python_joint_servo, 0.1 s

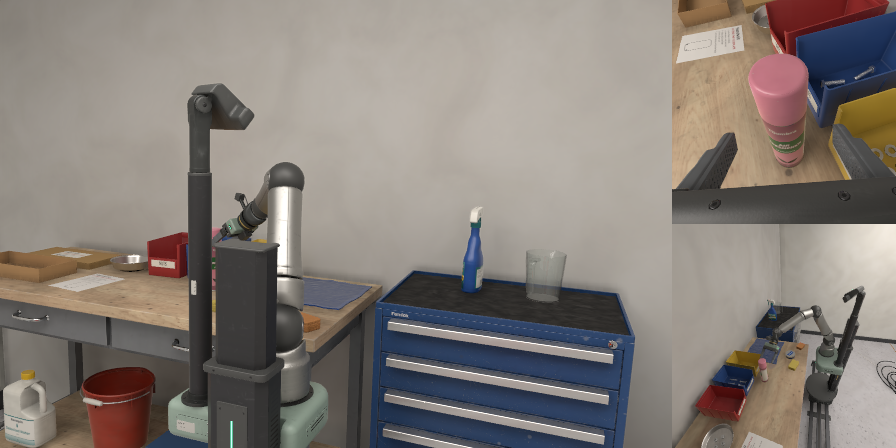R joints -21 24 16 90 51 35 102, 533 455 1079, 20 77 -60, 97 -25 -1, 91. Torso joints 441. Base. Camera -1157 -579 1446, 93 35 -15, 35 -93 3
arm.servo_j([-0.359, 0.420, 0.274, 1.579, 0.897, 0.611, 1.786])
arm.gripper.move(0.091)
torso.move(0.441)
base.move(0.000, 0.000, 0.000)

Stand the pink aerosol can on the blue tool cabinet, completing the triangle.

arm.servo_j([-0.361, 0.425, 0.275, 1.577, 0.899, 0.602, 1.785])
